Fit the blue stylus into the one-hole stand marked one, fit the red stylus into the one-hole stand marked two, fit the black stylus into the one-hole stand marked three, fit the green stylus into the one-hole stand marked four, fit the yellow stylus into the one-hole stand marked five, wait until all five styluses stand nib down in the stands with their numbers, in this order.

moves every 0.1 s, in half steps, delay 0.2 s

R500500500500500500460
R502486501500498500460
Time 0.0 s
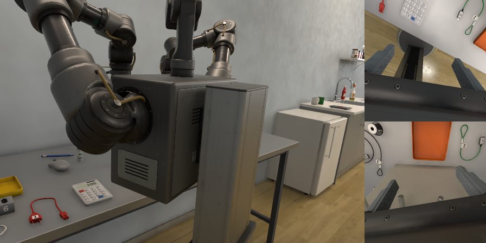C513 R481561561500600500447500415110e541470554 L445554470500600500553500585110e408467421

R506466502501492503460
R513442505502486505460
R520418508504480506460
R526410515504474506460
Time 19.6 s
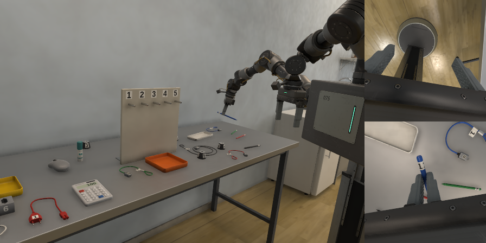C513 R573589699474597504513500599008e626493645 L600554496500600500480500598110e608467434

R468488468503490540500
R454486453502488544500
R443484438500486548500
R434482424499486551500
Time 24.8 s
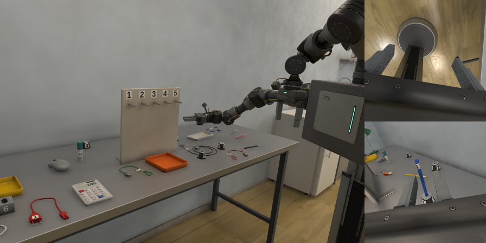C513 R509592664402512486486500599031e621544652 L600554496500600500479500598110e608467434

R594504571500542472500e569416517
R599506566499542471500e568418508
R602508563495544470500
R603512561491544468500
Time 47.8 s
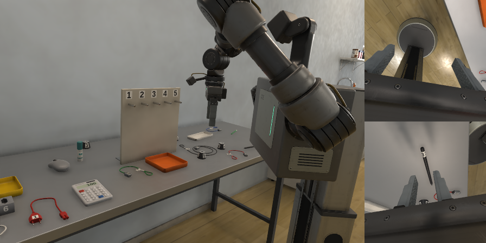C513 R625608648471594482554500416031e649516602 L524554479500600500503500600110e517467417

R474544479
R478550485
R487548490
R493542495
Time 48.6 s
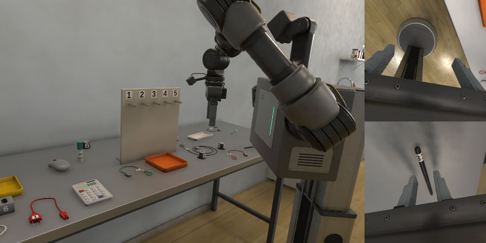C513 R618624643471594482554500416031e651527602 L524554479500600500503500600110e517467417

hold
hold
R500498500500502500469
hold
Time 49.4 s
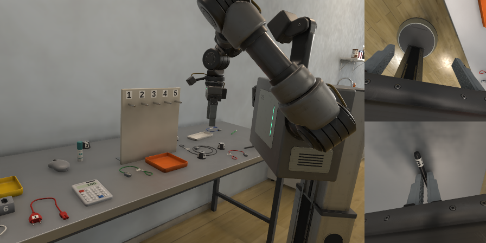C513 R618626643471594482553500415009e651528602 L524554479500600500503500600110e517467417

R499478497
R499454497
R500428500
R501410503501500496500
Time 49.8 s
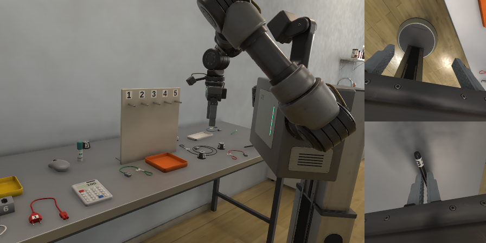C513 R618623643471594482553500415008e651527602 L524554479500600500503500600110e517467417

R501402509504500489500e496436490
R499402519509500482500
R501410530513502477500
R504418538518502473500
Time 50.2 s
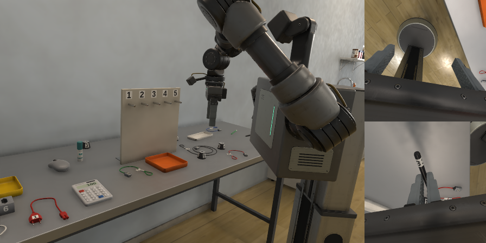C513 R618603645477596485553500415008e652515599 L524554479500600500503500600110e517467417

R507426542518502471500
R510436545518502471500
R512446546518502471500
R513452548518502471500e442444511
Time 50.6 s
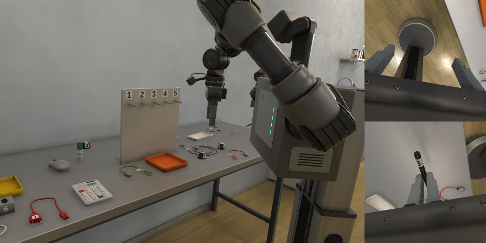C513 R620586653497600498552500415008e645500599 L524554479500600500503500600110e517467417

R512462544515502474500e444452510
R510470534513500477500
R507478526510500485500
R508486518506500490500
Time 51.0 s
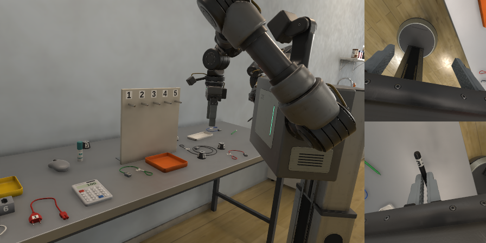C513 R622576663517598510551499414008e634489602 L524554479500600500503500600110e517467417

R505494509504500495500
hold
hold
hold
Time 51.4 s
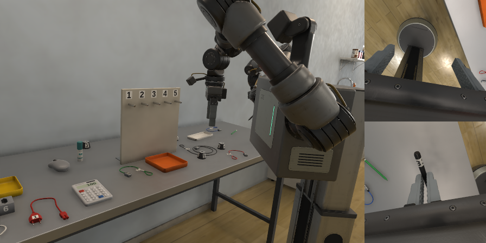C513 R623574666524596514551500414008e630487603 L524554479500600500503500600110e517467417

B502500505
B506500513
B510500523
R492498499 B514500532
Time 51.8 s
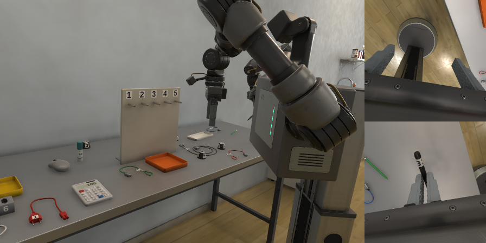C513 R621574667523596514552500414008e629487603 L524554478500600500502500600110e517467417

B519501541
R494498498 B522501549
L497500497 B525501556
B528502562
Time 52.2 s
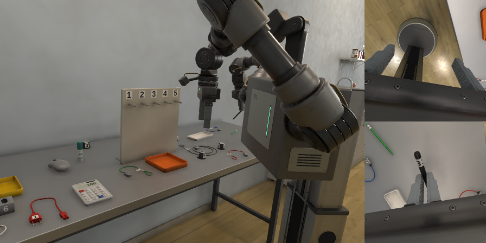C513 R592574667522596517561500421008e610487605 L516554470500600500491500600110e516467409

R499498497 B531502568
R497498497501500498500 B533502572
R497496497 L498502495 B534502575
B535503579
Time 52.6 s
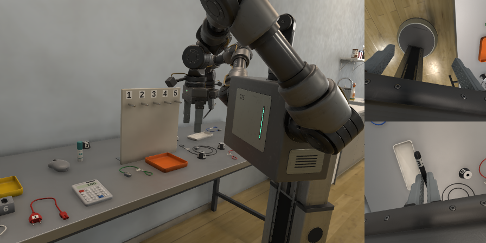C513 R540574661518596521575500434008e571487603 L505554452500600500472500596110e517467393

R501498498 B536503579
B536503579
B536503578
B535503576
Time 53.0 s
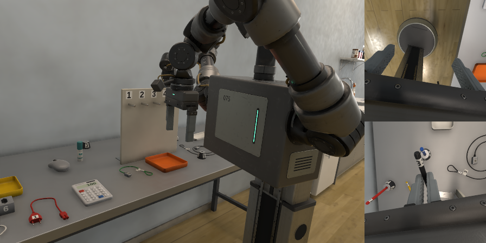C513 R479574638513596525589500454008e524486590 L495554427500600500450500586110e521467373

B533502572
B531502568
L504498501 B529502565
B526502559
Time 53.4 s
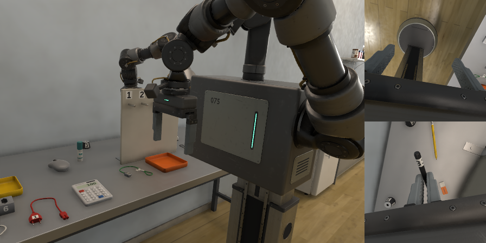C513 R428574604507596527597500475008e482487567 L492554402500600500431500573110e530467355

B523502551
R504500501 B520501544
B516501535
R504498506 B512501527
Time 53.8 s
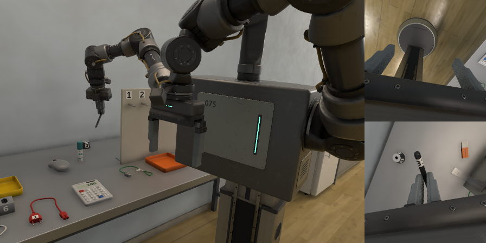C513 R395574571502596528600500493008e453487542 L494554383500600500420500559110e540467343

B508501519
B504501509
R503500503 L500500504
hold
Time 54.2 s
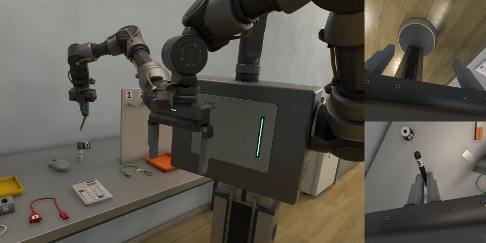C513 R384573556500596528600500500008e442486529 L496554375500600500416500554110e545467338

hold
hold
hold
R485496516513500501500 B500500500
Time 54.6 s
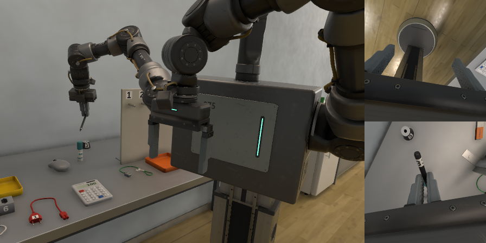C513 R385574557500596528600500500008e442486529 L496554376500600500416500554110e545467338

R465494538525500502500
R438500557539500501500
R418508570549500501500
R413518571556500499500
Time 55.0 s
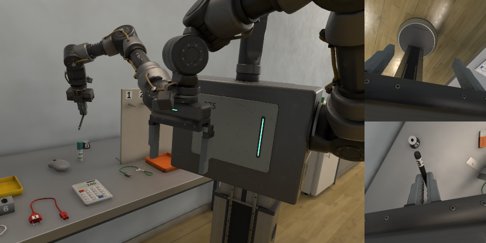C513 R380573562500592540600500500008e438487527 L496554376500600500416500554110e545467338

R417522566558500500500
R429526558558500502500
R444530548555500503500
R464528531549500501500
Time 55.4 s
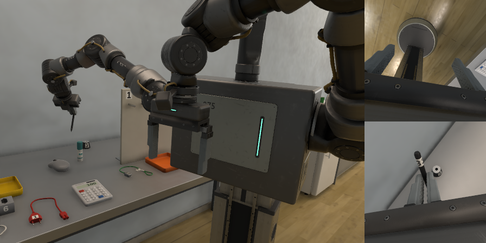C513 R361577577501569572600499499008e416498516 L495554375500600500416500554110e545467338

R481526514543500500500
R493518501534498501500
R502510494523498501500
R504502495511500500500
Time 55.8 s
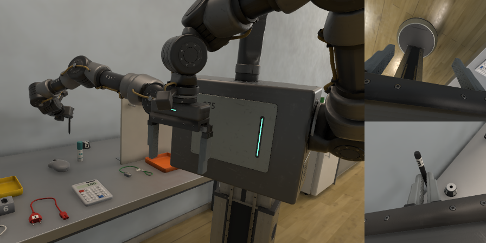C513 R354583582501541591600500499008e403519507 L495554376500600500416500554110e545467338

hold
hold
hold
hold
hold
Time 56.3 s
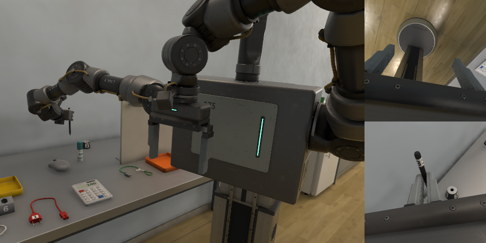C513 R355584581501534594600500499008e401524506 L496554376500600500416500554110e545467338

R514498508
R529500518
R548502530
R562506538
R561516535
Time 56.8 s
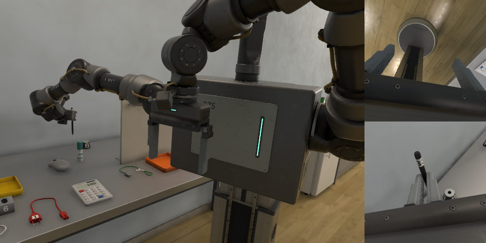C513 R360584585501534594600500499008e403520508 L495554376500600500416500554110e545467338

R551524529
R529530518
R510530506
R502526501
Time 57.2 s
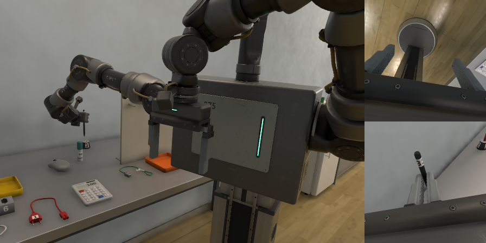C513 R371588592501534594600500499008e404517509 L496554376500600500416500554110e545467338

R501522498
R503522499
R502522501
R500524500
